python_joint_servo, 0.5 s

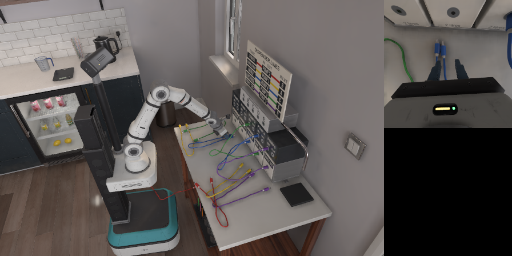R joints -6 26 111 24 15 -33, 652 88 821, 47 16 -87, 31 -95 0, 34. Torso joints 347. Base. Camera 333 -1244 1997, 6 78 -63, 99 -12 -6
arm.servo_j([-0.109, 0.453, 1.938, 0.411, 0.262, -0.575])
arm.gripper.move(0.034)
torso.move(0.347)
base.move(0.000, 0.000, 0.000)

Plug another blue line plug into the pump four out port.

arm.servo_j([-0.118, 0.494, 1.946, 0.490, 0.216, -0.653])
